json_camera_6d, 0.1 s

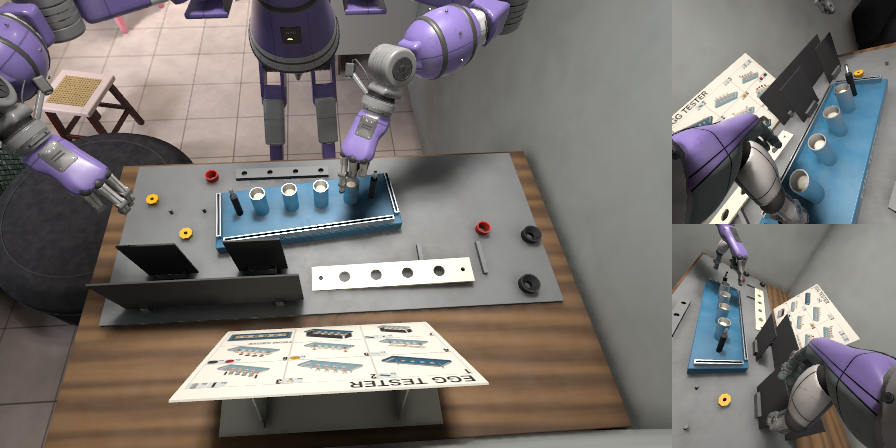R -405 -47 670, -1 49 87, 88 42 -22, 44, tips 15 17 125, 24 76 125, 6 76 125, -10 40 66. L 37 -115 799, -3 51 86, 45 -76 47, 59, tips 15 3 125, 15 -100 125, 6 -44 75, -10 -40 66. Base. Camera 797, 1 -49 -87
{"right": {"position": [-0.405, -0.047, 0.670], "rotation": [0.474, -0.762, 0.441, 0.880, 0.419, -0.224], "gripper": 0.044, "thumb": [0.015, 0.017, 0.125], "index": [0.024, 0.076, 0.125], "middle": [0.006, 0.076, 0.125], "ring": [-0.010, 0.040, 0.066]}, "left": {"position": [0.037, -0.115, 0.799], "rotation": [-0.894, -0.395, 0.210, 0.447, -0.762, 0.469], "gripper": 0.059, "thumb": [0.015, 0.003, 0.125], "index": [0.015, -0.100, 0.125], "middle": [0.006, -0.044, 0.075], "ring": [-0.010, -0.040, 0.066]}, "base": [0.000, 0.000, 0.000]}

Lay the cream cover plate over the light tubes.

{"right": {"position": [-0.405, -0.047, 0.670], "rotation": [0.474, -0.762, 0.441, 0.880, 0.419, -0.224], "gripper": 0.044, "thumb": [0.015, 0.017, 0.125], "index": [0.024, 0.075, 0.125], "middle": [0.006, 0.076, 0.125], "ring": [-0.010, 0.040, 0.066]}, "left": {"position": [0.043, -0.121, 0.765], "rotation": [-0.866, -0.428, 0.260, 0.501, -0.734, 0.459], "gripper": 0.044, "thumb": [0.015, -0.008, 0.125], "index": [0.015, -0.088, 0.125], "middle": [0.006, -0.044, 0.075], "ring": [-0.010, -0.040, 0.066]}, "base": [0.000, 0.000, 0.000]}
